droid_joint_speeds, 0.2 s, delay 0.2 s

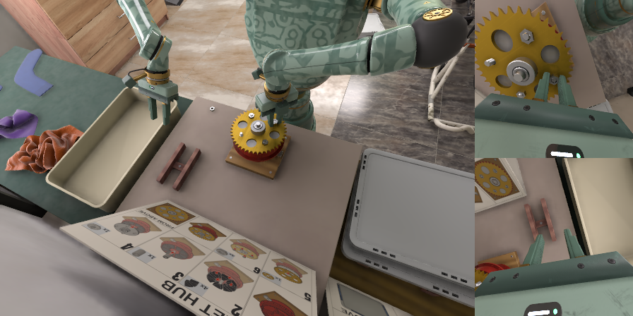R joints 109 54 -112 109 -131 76 43, 540 -279 187, 44 -3 -89, -7 -100 0, 40. L joints 109 19 -113 110 -106 81 -68, 390 48 147, 0 0 -100, -74 67 0, 18. Torso joints 386. Base. Camera 842 193 755, -41 -28 -87, -43 90 -9

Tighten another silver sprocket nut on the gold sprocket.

[0.00, 0.00, 0.00, 0.00, 0.00, 0.00, 0.00, 0.63, 0.05, -0.02, -0.06, 0.00, 0.06, -0.07, -0.93, 1.00, 0.000, 0.000, 0.000, 0.00]
